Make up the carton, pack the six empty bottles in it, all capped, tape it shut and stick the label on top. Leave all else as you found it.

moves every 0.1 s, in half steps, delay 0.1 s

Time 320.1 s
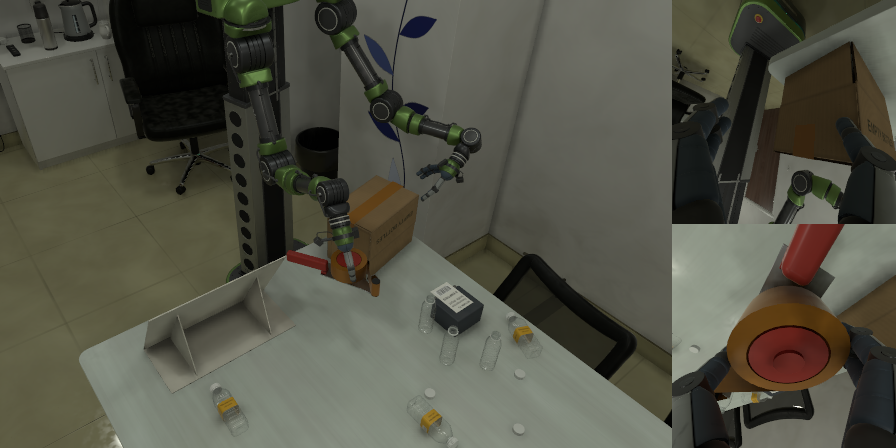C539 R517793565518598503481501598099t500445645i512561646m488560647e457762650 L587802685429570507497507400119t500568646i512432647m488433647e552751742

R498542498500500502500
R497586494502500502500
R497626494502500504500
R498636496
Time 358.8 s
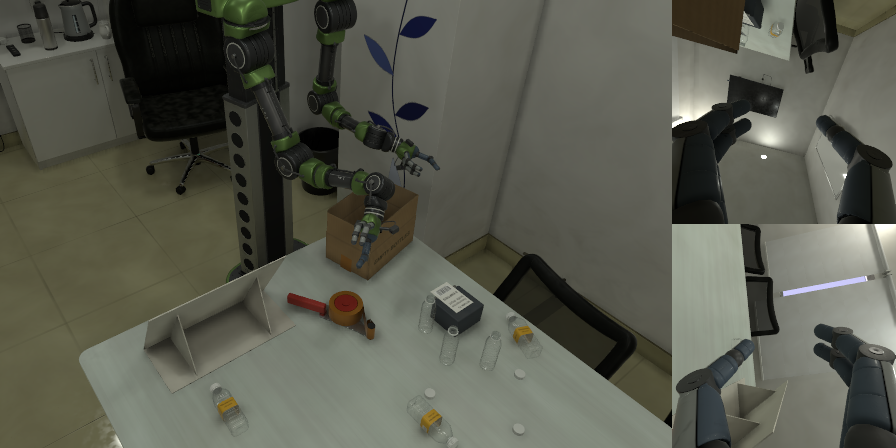C539 R520767546459517410475403493066t500458645i512541646m488541646e473757652 L587780679556512418580518557072t500545646i512456647m488456647e491768785

R450524464549560423500
R448522463549560423500
R447520465549558425500
R445518465549556425500
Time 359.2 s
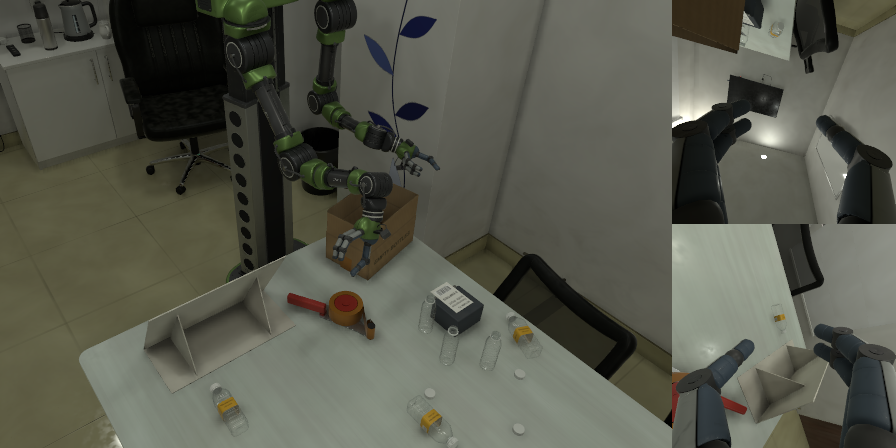C539 R511772541449559437434427485066t500458645i512541646m488541646e474750639 L587780679556512418580518557072t500545646i512456647m488456647e491768785

R441518465549554425500
R437520468549552427500
R433522470549552427500
R431522472549552427500
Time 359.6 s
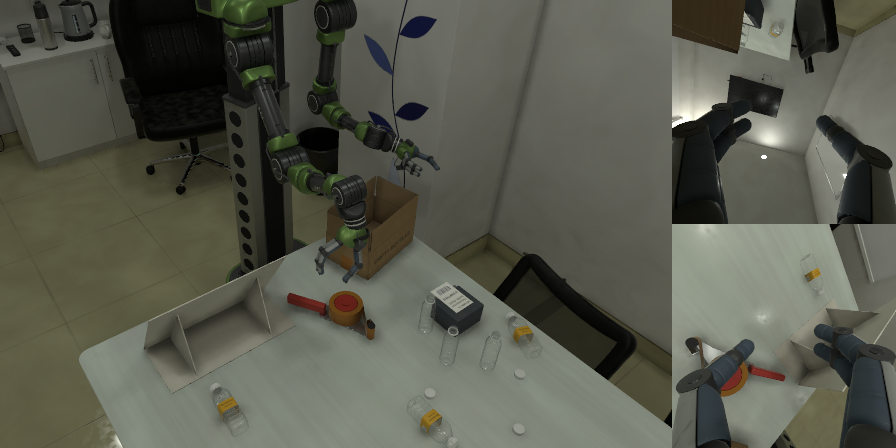C539 R503776537463587467410458492066t500458645i512541646m488541646e467745626 L587780679556512418580518557072t500545646i512456647m488456647e491768785

R429522474549552425500
R432522476547550427500
R450514485535536447500
hold
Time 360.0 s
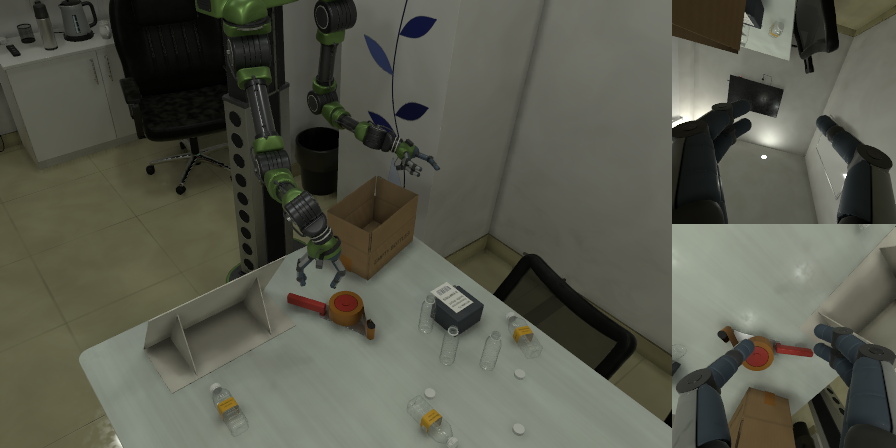C539 R492781533498600499401498514066t500458645i512541646m488541646e454743618 L587780679556512418580518557072t500545646i512456647m488456647e491768785

R492500501507508487500
hold
R500498504
hold
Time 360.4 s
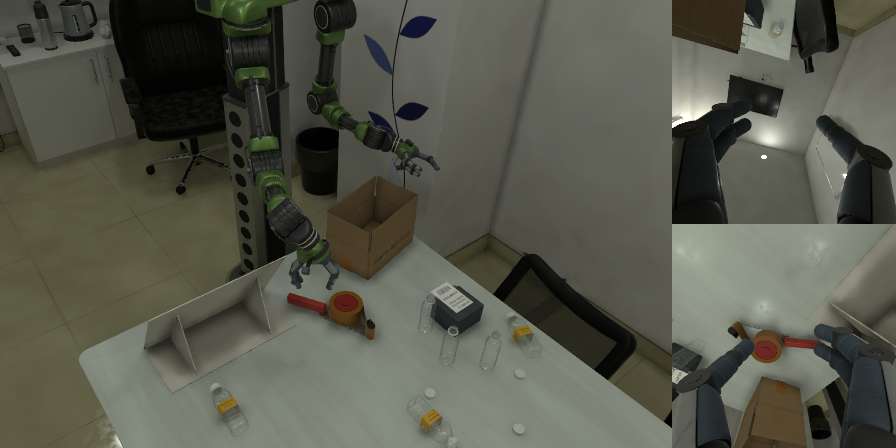C539 R492781533501600501401501516066t500458645i512541646m488541646e453743617 L587780679556512418580518557072t500545646i512456647m488456647e491768785

B502501502
B508501506
B516502513
B525503520
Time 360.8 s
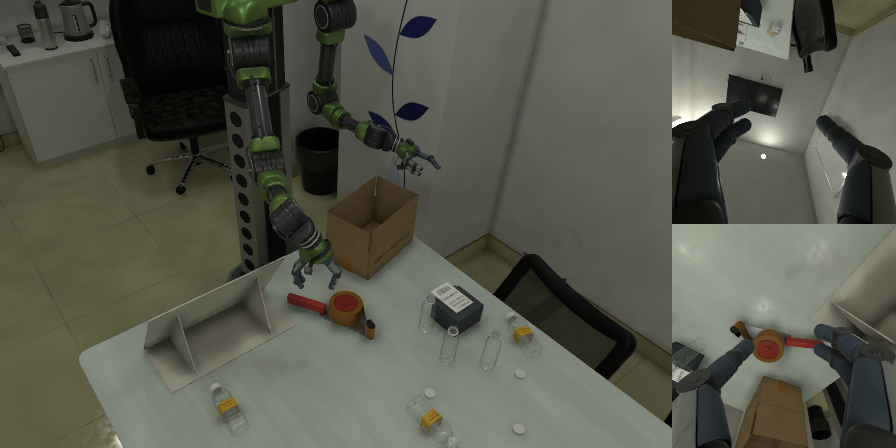C539 R497781532501600500401501514066t500458645i512541646m488541646e457742616 L589779680557512419579517558072t500545646i512456647m488456647e493768784

B534505527
B542506533
B547507538
B552508542
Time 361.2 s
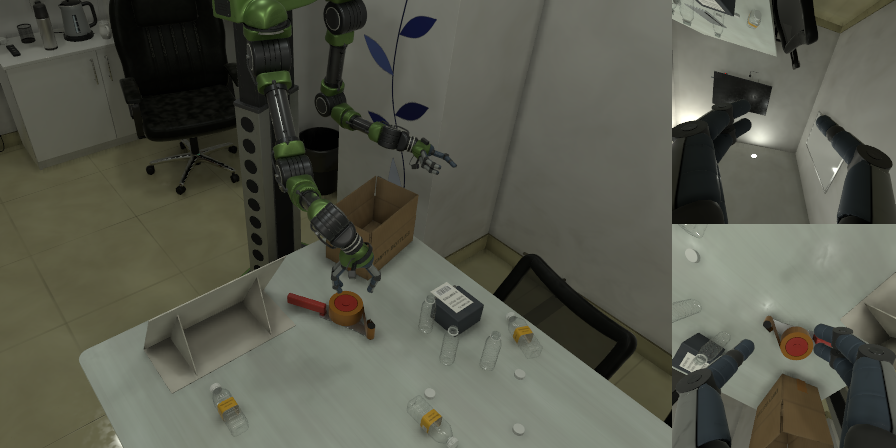C539 R536781529501600501400501504066t500458645i512541646m488541646e483742609 L613780686565512425573518566072t500545646i512456647m488456647e503768780

B556509545
B558509547
B559509548
B559509548
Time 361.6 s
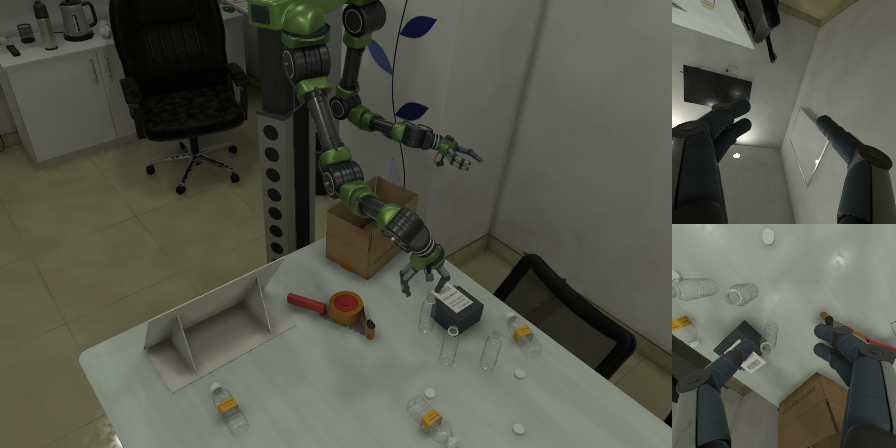C539 R586781531500600501401500490066t500458645i512541646m488541646e521742604 L640780697575512435563518576072t500545646i512456647m488456647e518768776

B557509547
B554509544
B550508541
B545507536
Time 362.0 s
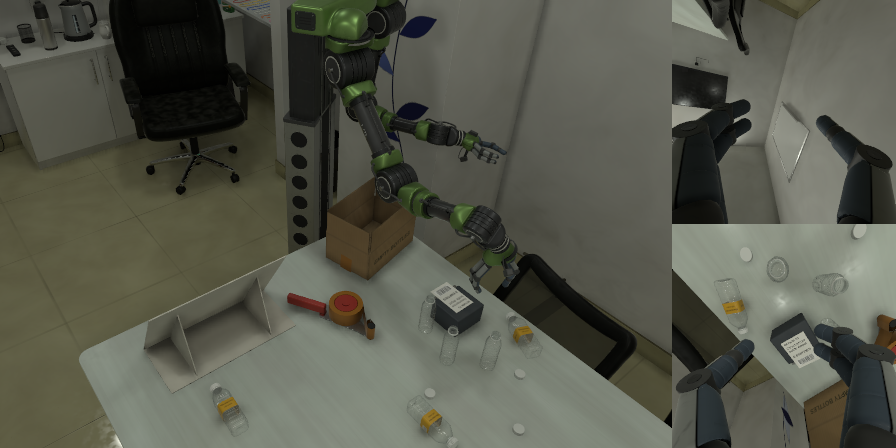C539 R626781538500600501402500479066t500458645i512541646m488541646e558743603 L661780709582512443554518582072t500545646i512456647m488456647e533768774

B538505531
B530504525
B521503518
B513502511
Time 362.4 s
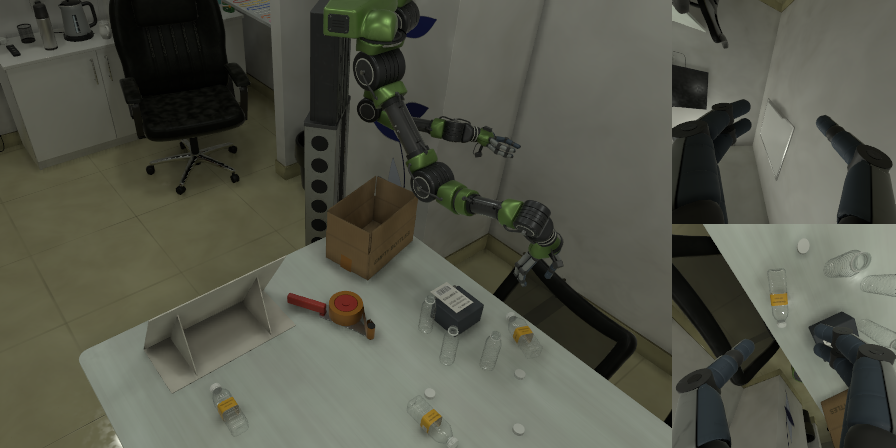C539 R654781546500600501404500471066t500458645i512541646m488541646e580743605 L676780719586512450548518586072t500545646i512456647m488456647e542768774

hold
hold
hold
hold
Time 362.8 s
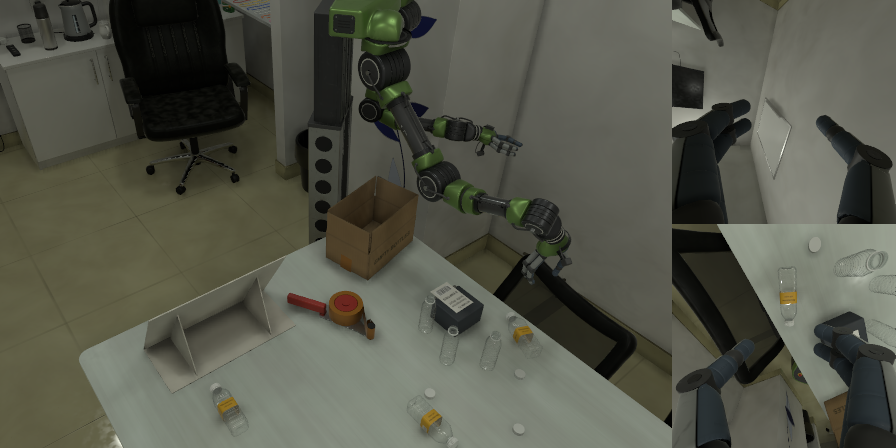C539 R654781547501600501404501471066t500458645i512541646m488541646e582743605 L675779720586512450547518586072t500545646i512456647m488456647e543768774

hold
hold
hold
hold
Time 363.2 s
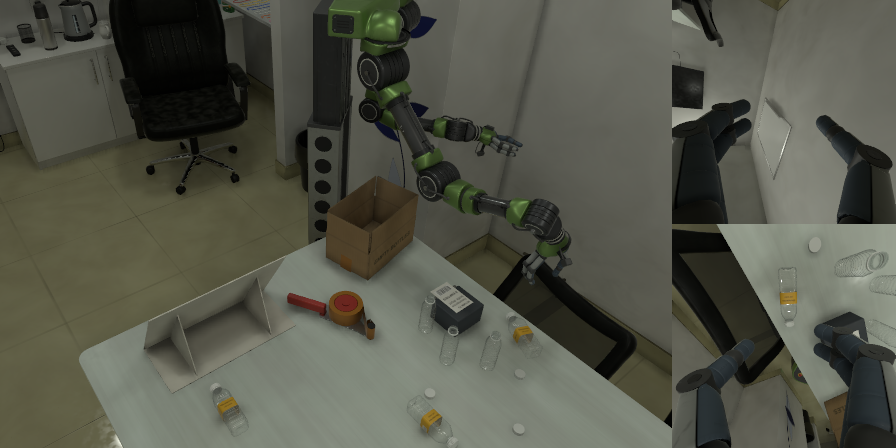C539 R655781547500600501404500471066t500458645i512541646m488541646e582742605 L676780720586512450547518586072t500545646i512456647m488456647e543768773

hold
hold
hold
hold
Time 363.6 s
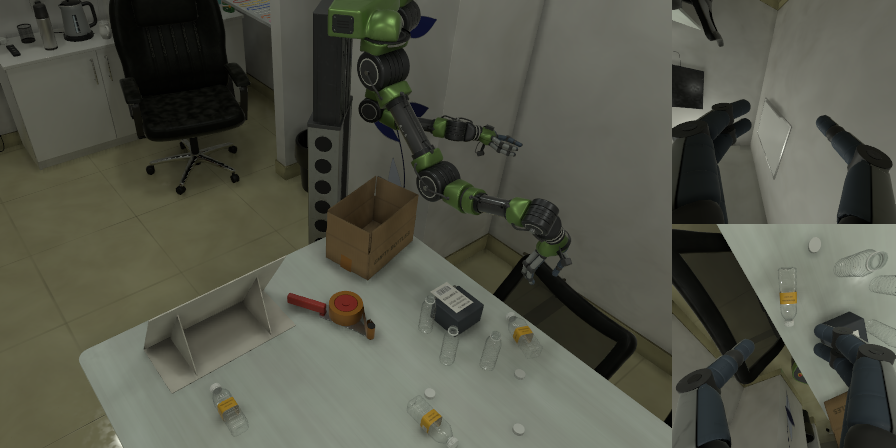C539 R654781547500600501404501471066t500458645i512541646m488541646e582743605 L676780720586512450547518586072t500545646i512456647m488456647e543768773

hold
R498506502e502508500 L498508502e502510500
R498520502e502522500 L498522502e502524500
R498540502e500540500 L498540502e502540500
R498556502e500550500 L498556502e502550500
R498562502e500556500 L498562502e502554500
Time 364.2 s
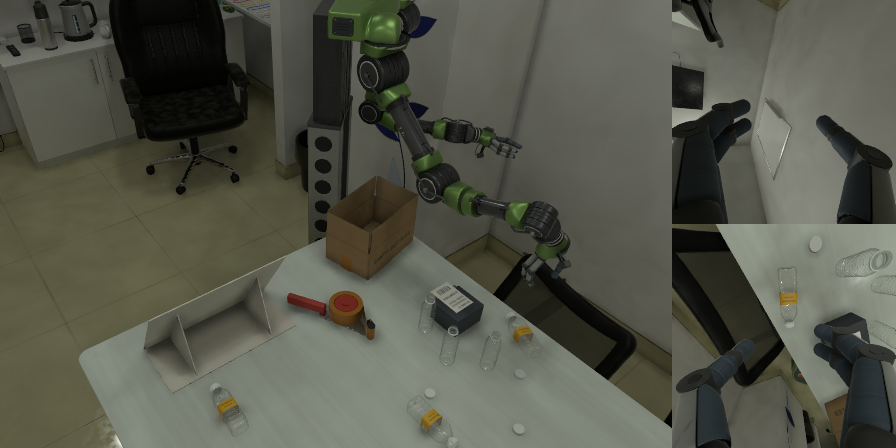C539 R654785547500600501404501471066t500458645i512541646m488541646e582747605 L676784720586512450547518586072t500545646i512456647m488456647e543773773

R498562502e500556500 L498564502e502556500
R498556502e500556500 L498560502e502556500
R498554502e502556500 L498556502e502556500
R498554502e502556500 L498556502e502556500
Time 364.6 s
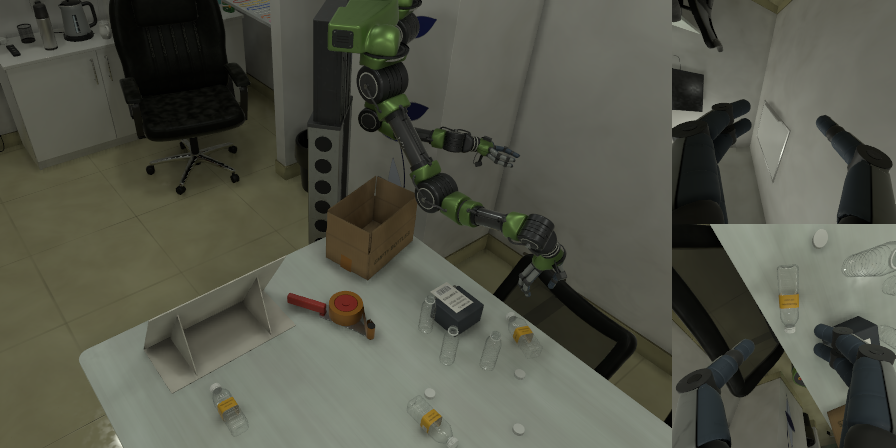C539 R654797547500600501404501471066t500458645i512541646m488541646e582757606 L676795720586512450547518586072t500545646i512456647m488456647e543782773

R498552502e502556500 L498554502e502556500
R498552502e502554500 L498554502e502556500
R498552502e502554500 L498554502e502556500
R498552502e502554500 L498552502e502556500
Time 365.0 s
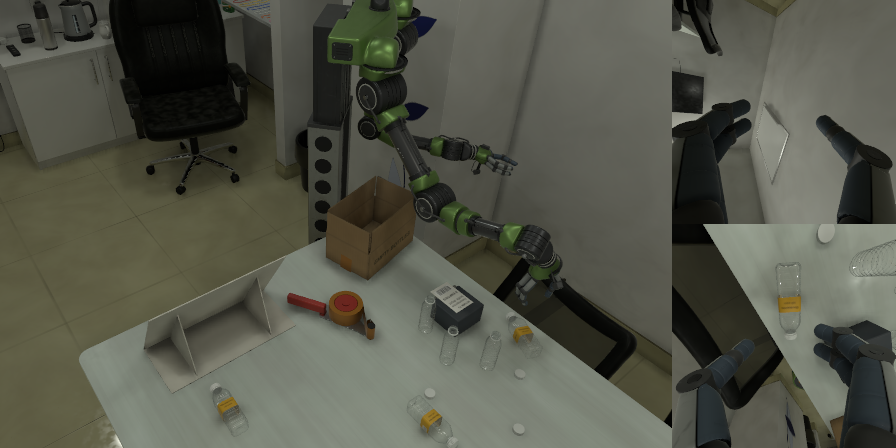C539 R654806547500600501404501471066t500458645i512541646m488541646e582766606 L676804720586512450547518586072t500545646i512456647m488456647e543791773

R498548502e502554500 L498548502e502556500
R498536502e502550498 L498538502e502554500
R498520502
hold
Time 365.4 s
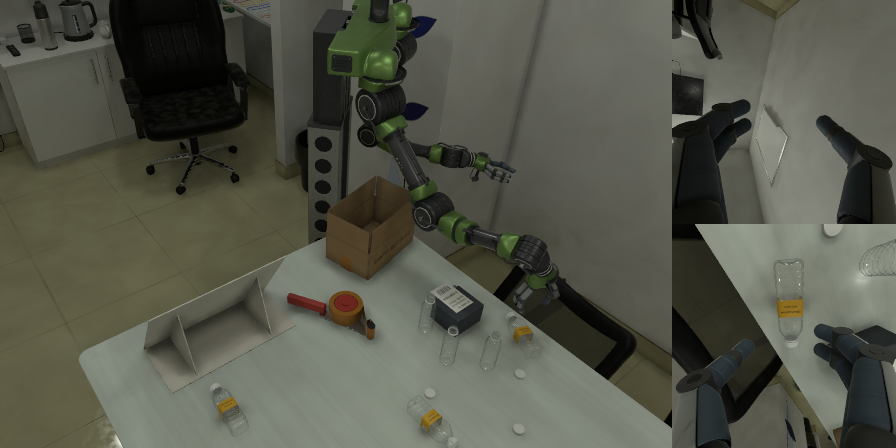C539 R654812547500600501404501471066t500458645i512541646m488541646e582774605 L676811720586512450547518586072t500545646i512456647m488456647e543800773

hold
hold
R494530501500502500500
R490562499498504500500
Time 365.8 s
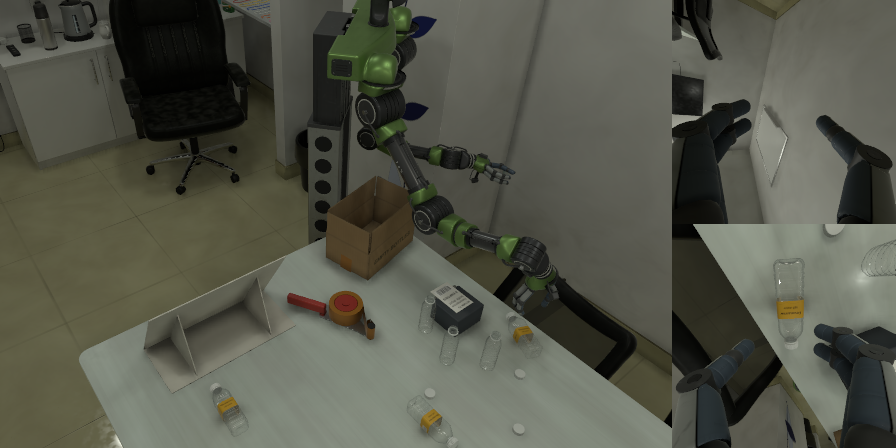C539 R654815546500600501404501471066t500458645i512541646m488541646e582774605 L675812720586512450547518586072t500545646i512456647m488456647e543800773

R484590496498506500500
R484596496498508500500t500504500i500496500m500496500
R486598495t500505500i500495500m500495500
R490594499t500505500i500495500m500495500
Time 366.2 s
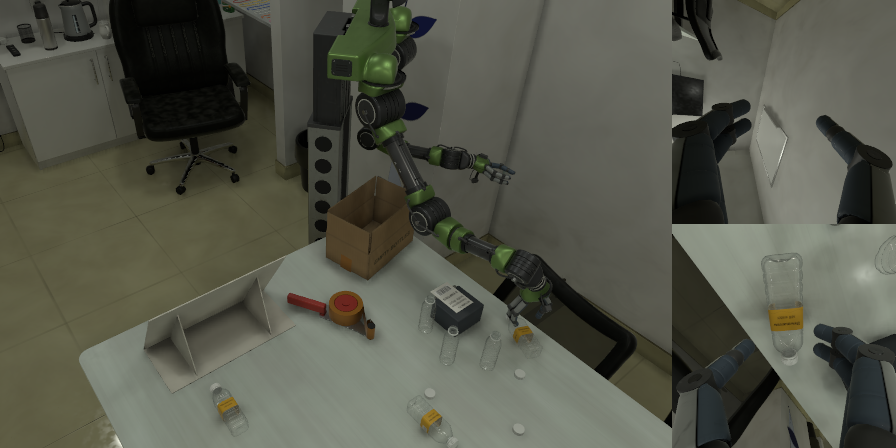C539 R652829546500600500403500475061t500460645i512538646m488538646e579777607 L676812720586512450547518586072t500545646i512456647m488456647e543800773

R496574500t500505500i500495500m500495500
R498548502t500505500i500495500m500495500
R498522502t500505500i500495500m500495500
R498508502t500505500i500495500m500495500
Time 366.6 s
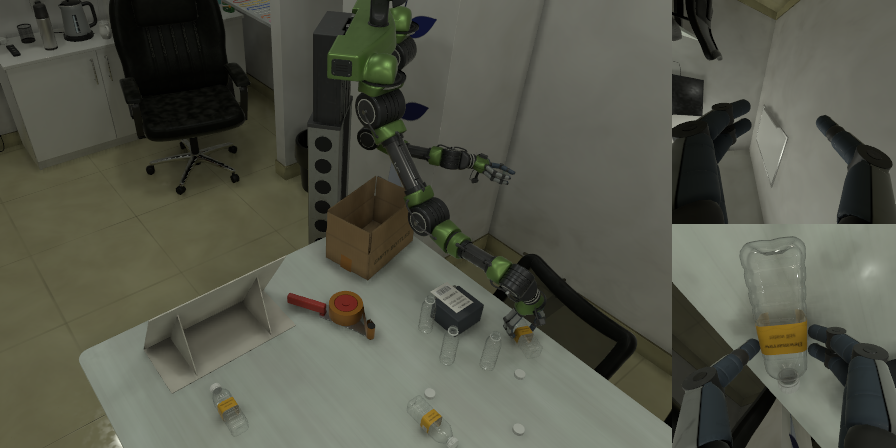C539 R652839545500600500403500475050t500466645i512533647m488533646e579777607 L676812720586512450547518586072t500545646i512456647m488456647e543800773

Rt500505500i500495500m500495500
Rt500505500i500495500m500495500
Rt500501500i500499500m500499500
Rt500504499i500497499m500497499
Rt500508498i500494499m500495499
Rt500510497i500493498m500493498
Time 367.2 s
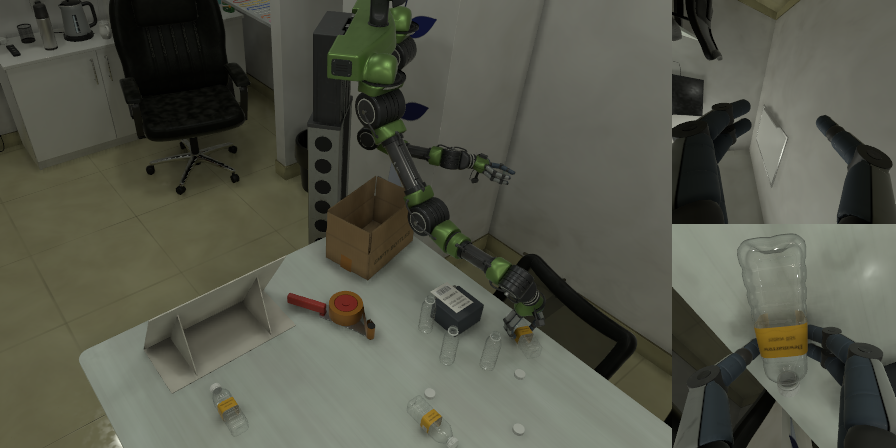C539 R651839545500600500403500475042t500470645i512529646m488530646e579778607 L676812720586512450547518586072t500545646i512456647m488456647e543800773

Rm500493499
Rt500509498i500492499m500492499
Ri500492499
hold
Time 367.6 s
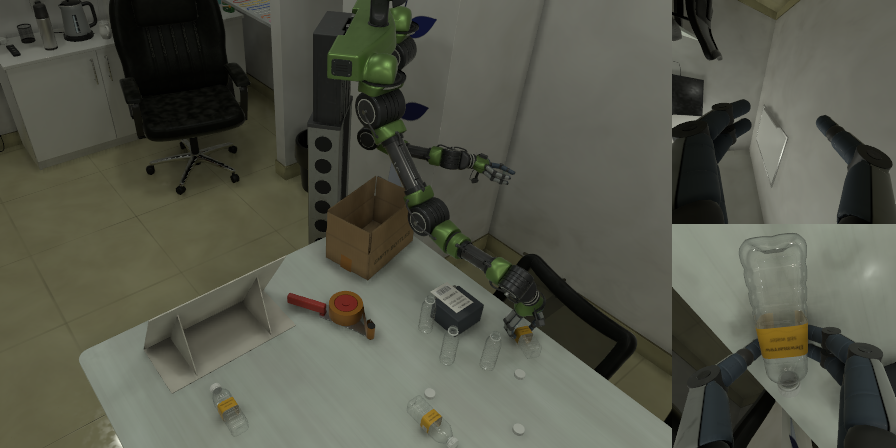C539 R651839545500600500403500475040t500471645i512528647m488529646e579778607 L676812720586512450547518586072t500545646i512456647m488456647e543800773

R498496502
hold
hold
R498496502
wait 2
R498484500
R498466500
R498438500
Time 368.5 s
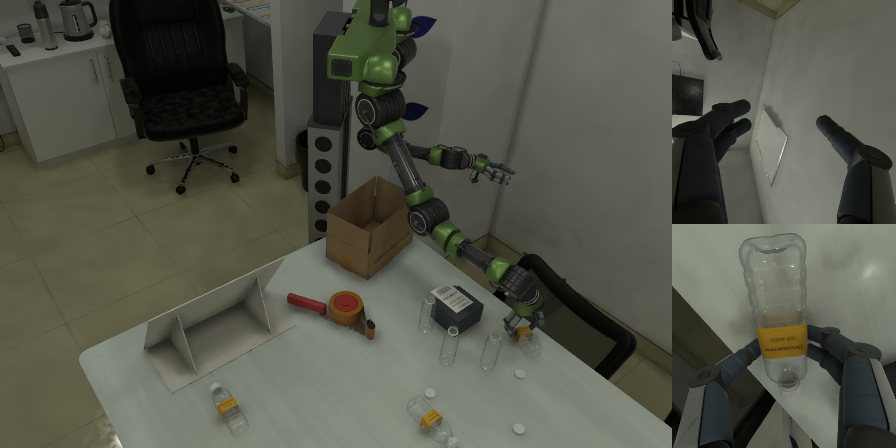C539 R651838545500600500403500475040t500471645i512528647m488529646e579778607 L676812720586512450547518586072t500545646i512456647m488456647e543800773

R500416502 L504498504504500502500
R500400502502500500500 L529492509521500510500
R502394500 L560482517542500522500t500497500i500504500m500504500
R502392498504498502500 L584474522559504533500t500489500i500512500m500512500
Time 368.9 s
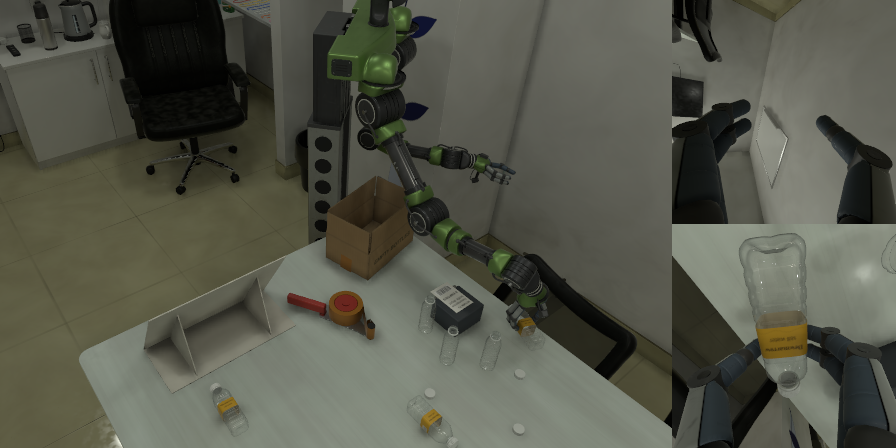C539 R651825545500600500403500475040t500471645i512528647m488529646e579777607 L678811720586517451547514587072t500545646i512456647m488456647e546801771

R504394498 L595470525566508540500m500512500
R502394498504498502500 L599468529568516544500t500499500i500501500m500501500
R500392500 L599468533569522548500t500494498i500505499m500505499
R498390500 L598466539569532550500t500498500i500502500m500502500
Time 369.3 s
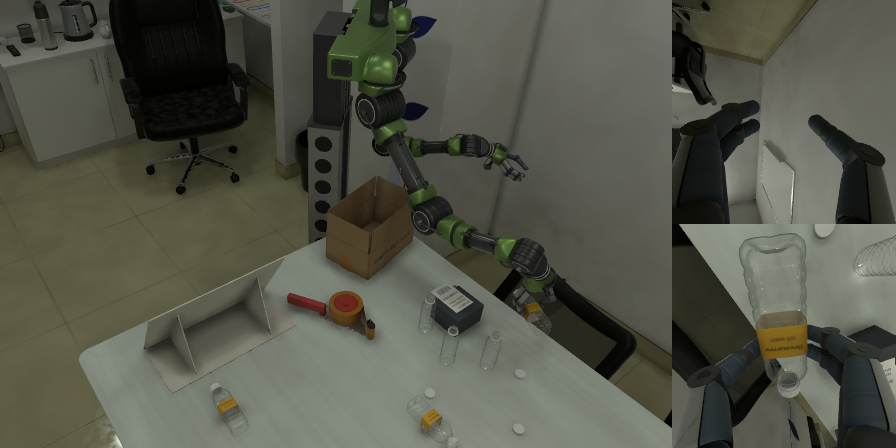C539 R652809544500600502403500474040t500471645i512528647m488529646e582773603 L693808724576550460550493586056t500538646i512464647m488465647e567802762

R498390502 L596464543567540552500t500493499i500506499m500505499
R496392504 L597460549563548554500t500498500i500502500m500502500
R496390504 L595454553561554555500t500496500i500503500m500503500
R496390504498502500500 L592450560560560557500t500501500i500500501m500500501
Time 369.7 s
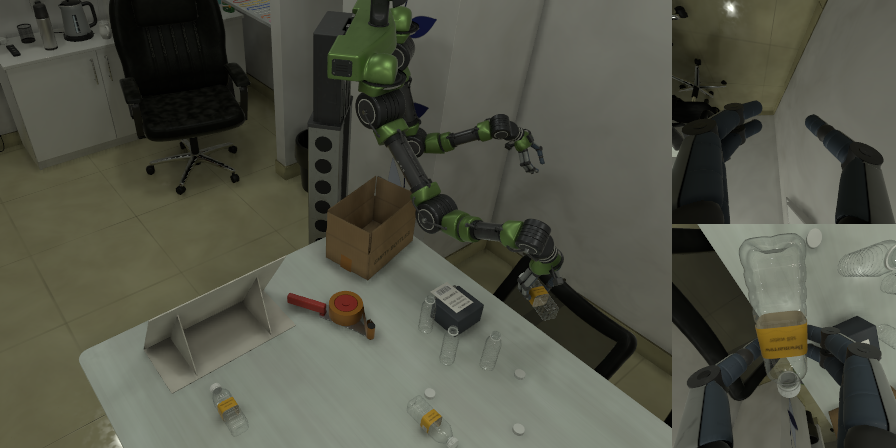C539 R652789544500600502403500474040t500471645i512528647m488529646e585768600 L711803732545585472574482564046t500532645i512469646m488469646e596794755

R495390507 L586446564557564555500
R495390507496502500500 L579442569555568555500i500499500m500499500
R495396509496500498500 L571440568551568550500
R495424507 L549454550535550535500
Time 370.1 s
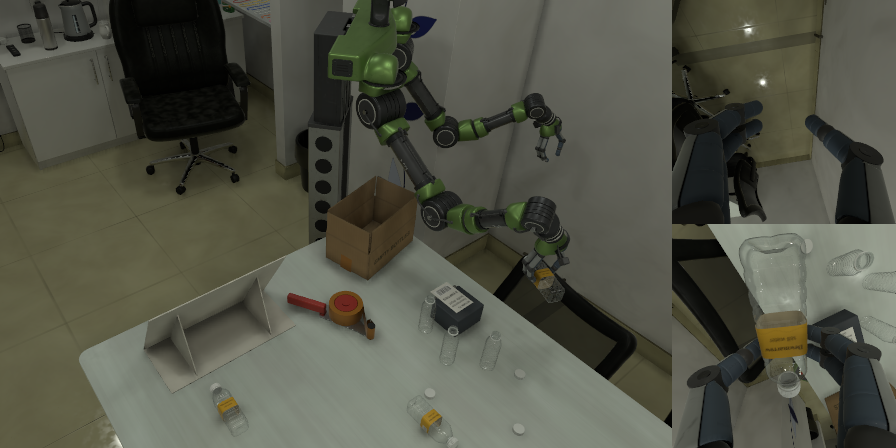C539 R652774545500600501403500475040t500471645i512528647m488529646e588762597 L722796741513599489594492533047t500533645i512469647m488469647e624776754

L525472530520530518500
R496484502
hold
hold
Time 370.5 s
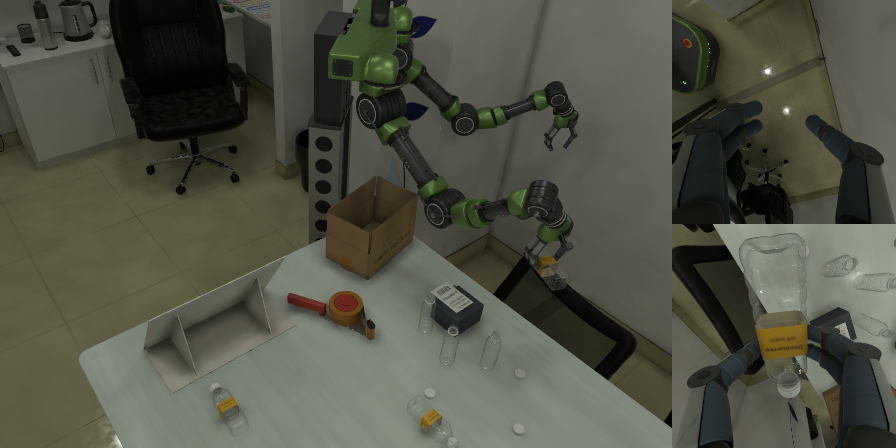C539 R651767545500600500403500475040t500471645i512528647m488529646e588760596 L727791746500600500599500515047t500533645i512468647m488468646e630769755

hold
B499498497
B497493490
B494486479
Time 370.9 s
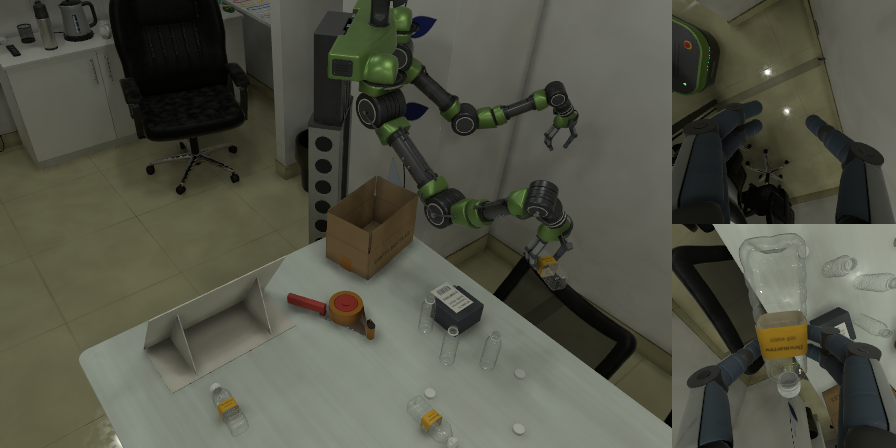C539 R650767544500600500403500475040t500471645i512528647m488529646e586760594 L727792745500600500599500515047t500533645i512468647m488468646e630769753

B490479467
B487472456
B483465446
B480460438
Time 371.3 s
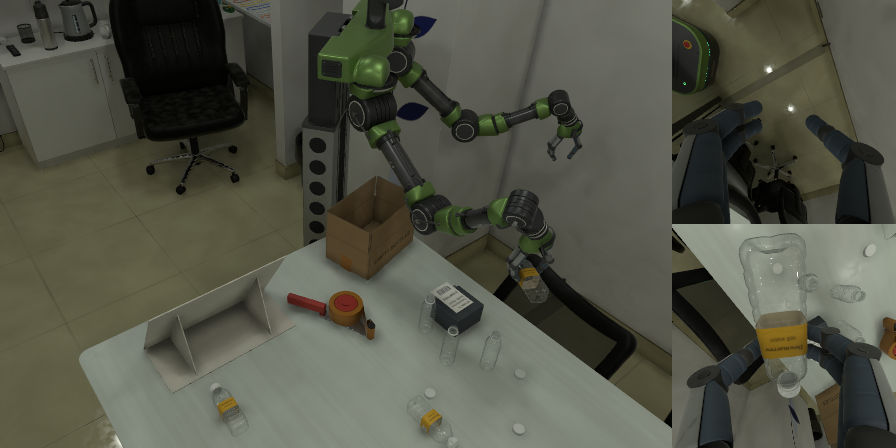C539 R621767521500600500401500487040t500471645i512528647m488529646e565760579 L722791710500600499600500502047t500533645i512468647m488468646e627770731

B478456430
B476452425
B474450420
B473448418
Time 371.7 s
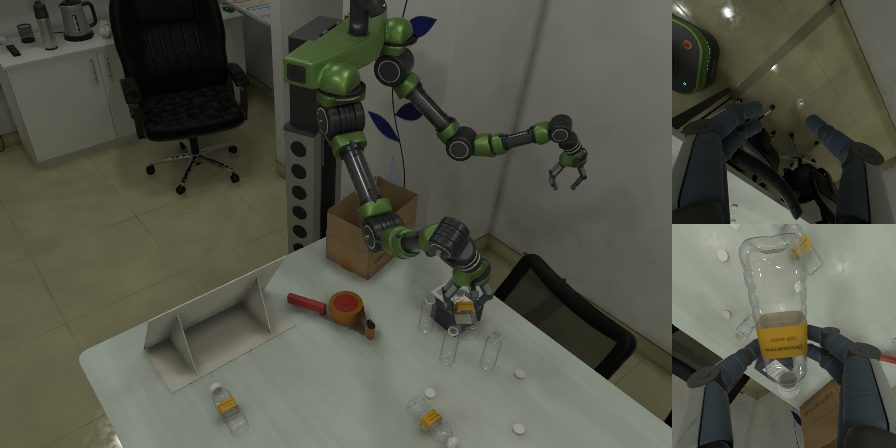C539 R572767493500600500400500506040t500471645i512528647m488529646e521760558 L706792660500600500599500484047t500533645i512468647m488468646e614770693

B473448417
B474448418
B474451421
B476453425
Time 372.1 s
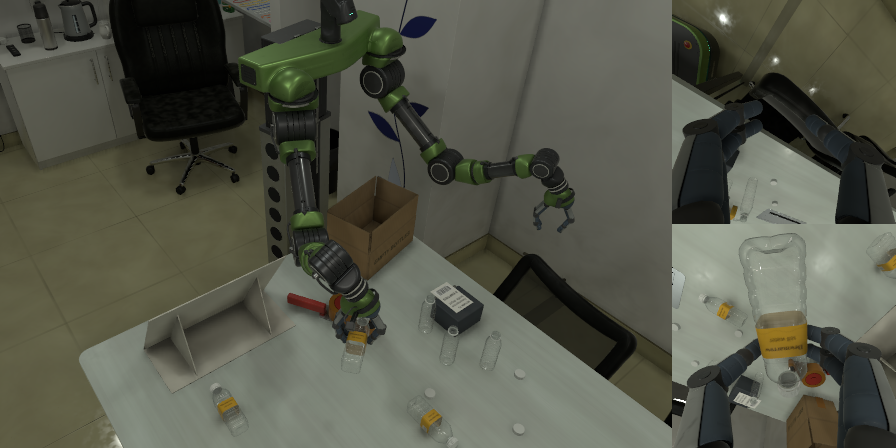C539 R503767470500600500404500529040t500471645i512528647m488529646e469760546 L672791602500600500592500461047t500533645i512468647m488468646e591769656

B478457431
B481461439
B484467448
B487473458
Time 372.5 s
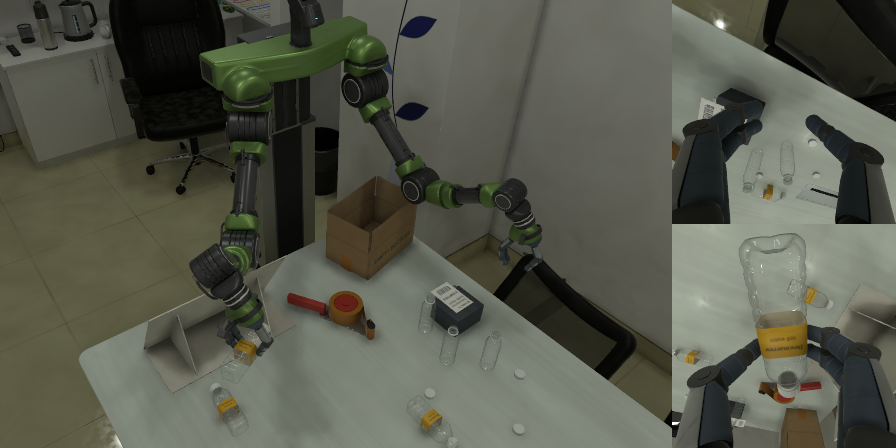C539 R439767465501600500412501548040t500471645i512528647m488529646e429760545 L632791559500600500582500443047t500533645i512468647m488468646e568769632

B491480468
B494487480
B498494490
R504496504500500502500t500507499i500492498m500492498 B506493488
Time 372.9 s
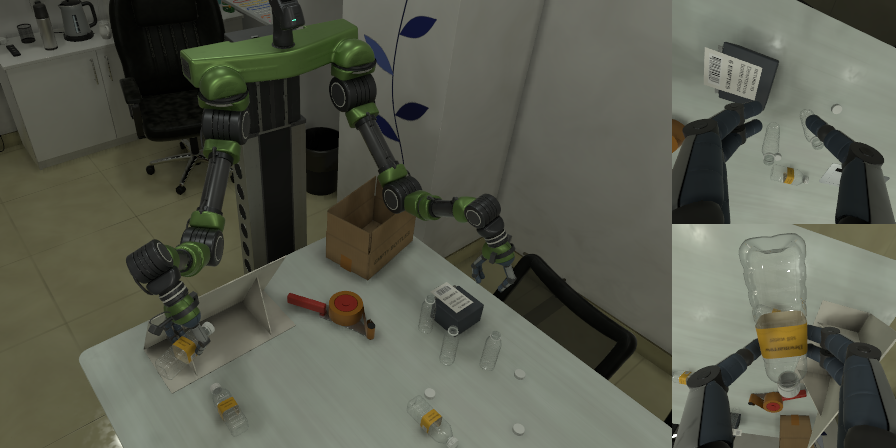C539 R419767466501600500416501554040t500471645i512528647m488529646e414760547 L618791547500600500578500438047t500533645i512468647m488468646e559769624

B518484474
B529472456
B535464445
B536462442
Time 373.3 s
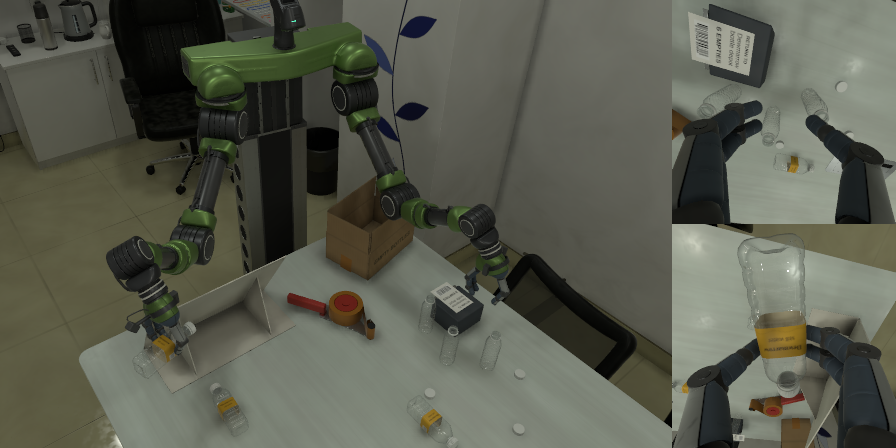C539 R396766459499600500422499563040t500470645i512528646m488528646e397760539 L601792518499600499571500430047t500533645i512468647m488468646e550769600

B532466449
B523476463
B511489482
hold
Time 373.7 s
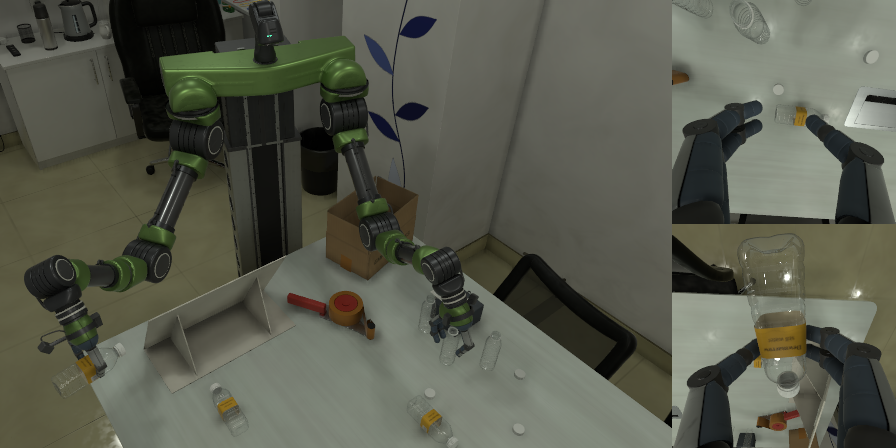C539 R366768452500600501430500571040t500470645i512528646m488528646e379760533 L577791487501600500563500422047t500533645i512468647m488468646e538770576

hold
hold
hold
hold
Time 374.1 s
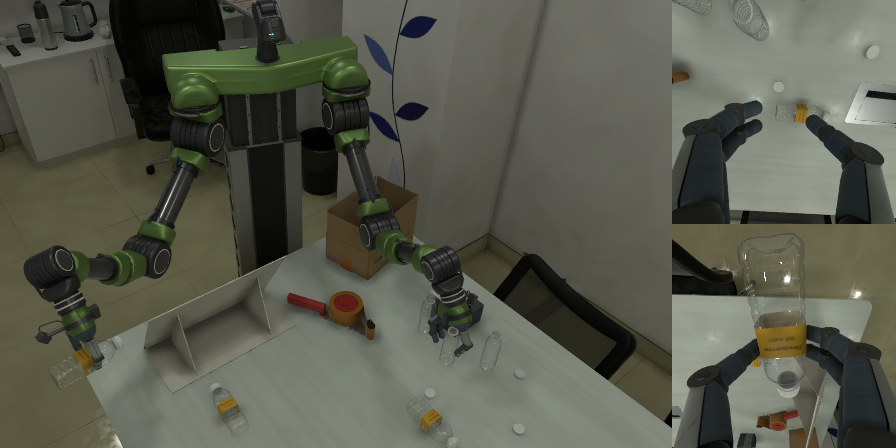C539 R368766454500600500429500571040t500470645i512528646m488528646e380760533 L580791490500600499563500422047t500533645i512468647m488468646e538769577

hold
hold
R505494508
hold
